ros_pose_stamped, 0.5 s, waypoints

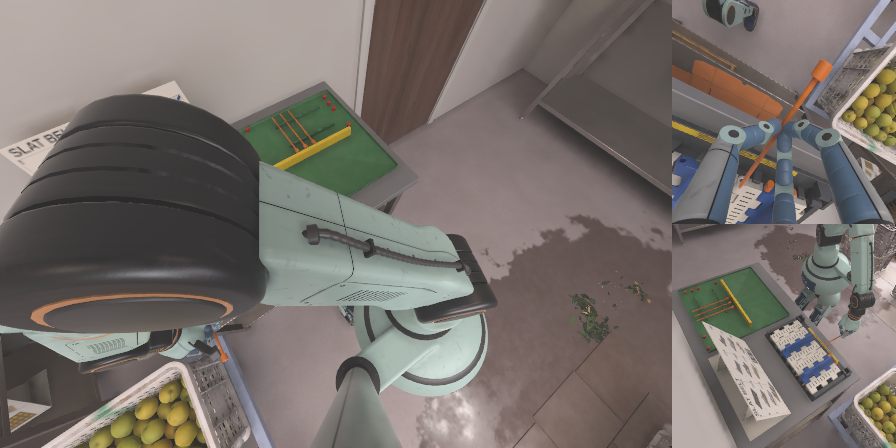R 169 461 861, -3 0 -100, -3 100 0, 2, tips 0 -12 147, 5 4 146, -6 4 146. Base. Head -34 68. Camera 21 179 1481, 32 -21 -92, -55 -83 0
pose: {position: {x: 0.1692, y: 0.4605, z: 0.8613}, orientation: {x: 0.015, y: -1.000, z: 0.002, w: 0.013}}
gripper: {position: 0.0015}
thumb: {thumb_x: 0.0000, thumb_y: -0.0123, thumb_z: 0.1466}
index: {index_x: 0.0054, index_y: 0.0041, index_z: 0.1457}
middle: {middle_x: -0.0060, middle_y: 0.0039, middle_z: 0.1458}
base: {forward: 0.0000, left: 0.0000, turn_left: 0.000}
head: {pan: -0.588, tilt: 1.181}

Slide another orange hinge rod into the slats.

pose: {position: {x: 0.1694, y: 0.4617, z: 0.8409}, orientation: {x: 0.014, y: -1.000, z: -0.003, w: 0.015}}
gripper: {position: 0.0000}
thumb: {thumb_x: 0.0000, thumb_y: -0.0003, thumb_z: 0.1405}
index: {index_x: -0.0073, index_y: -0.0039, index_z: 0.1375}
middle: {middle_x: 0.0070, middle_y: -0.0038, middle_z: 0.1369}
base: {forward: 0.0000, left: 0.0001, turn_left: 0.000}
head: {pan: -0.586, tilt: 1.180}
